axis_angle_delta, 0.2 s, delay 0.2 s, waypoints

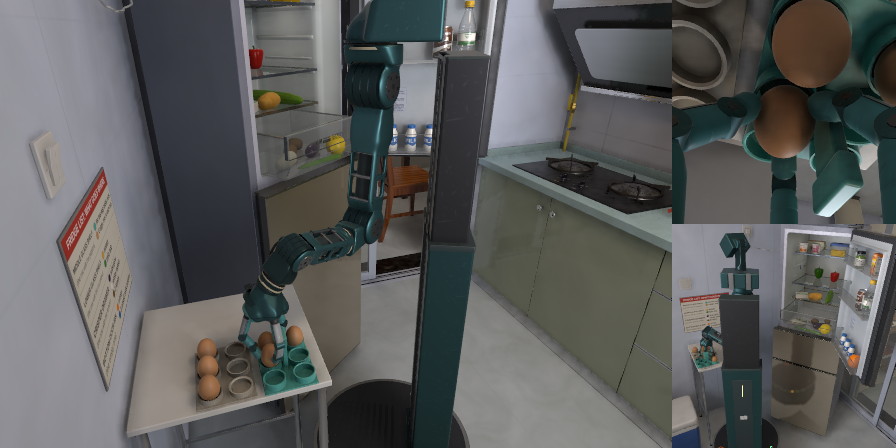R 281 314 867, -5 16 -99, -98 -20 1, 36, tips 0 -26 152, 23 13 152, -23 13 152. Base. Camera 16 1031 1529, 14 -90 -42, -99 -14 -2

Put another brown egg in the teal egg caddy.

position: 0.0 0.0 -0.6; rotation: 0.08 -0.16 -0.98 0.4; gripper: 2.2; thumb: 0.0 0.6 -0.2; index: -0.8 -0.5 -0.3; middle: 0.8 -0.5 -0.3
base: 0.0 0.0 -0.1
